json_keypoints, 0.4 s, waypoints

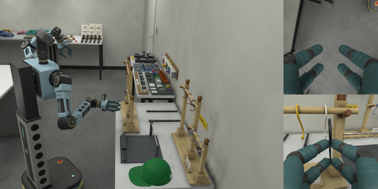R 428 -386 189, 66 -75 -10, -75 -66 4, 0, tips 19 -9 130, 19 7 131, -19 8 131, -19 -8 131. L 373 270 453, 34 -7 -94, -92 21 -34, 25, tips 18 21 131, 19 -21 131, -19 -21 131, -19 20 131. Base. Camera -606 -1681 1060, 64 65 -42, 73 -69 5
{"right": {"points": [349.0, -296.4, 201.1, 435.6, -379.3, 188.9, 420.6, -392.6, 189.8], "thumb": [18.7, -8.8, 130.3], "index": [18.6, 7.2, 130.6], "middle": [-18.6, 7.7, 131.0], "ring": [-18.6, -8.1, 130.9]}, "left": {"points": [332.6, 278.6, 565.5, 352.1, 274.3, 445.0, 393.6, 265.0, 460.6], "thumb": [18.5, 20.5, 130.9], "index": [18.6, -20.9, 131.3], "middle": [-18.6, -20.5, 130.8], "ring": [-18.6, 20.2, 130.7]}, "base": [0.0, 0.0, 0.000]}

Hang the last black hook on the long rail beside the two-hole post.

{"right": {"points": [413.5, -204.2, 313.6, 509.2, -275.6, 297.6, 495.9, -290.6, 298.1], "thumb": [18.7, -4.0, 128.3], "index": [18.6, -0.5, 126.8], "middle": [-18.6, -0.5, 127.0], "ring": [-18.6, -0.2, 127.3]}, "left": {"points": [332.4, 279.0, 565.4, 351.9, 274.5, 444.9, 393.7, 265.2, 460.6], "thumb": [18.5, 20.3, 131.0], "index": [18.6, -21.0, 131.2], "middle": [-18.6, -20.7, 130.8], "ring": [-18.6, 20.0, 130.7]}, "base": [0.1, -0.1, 0.000]}
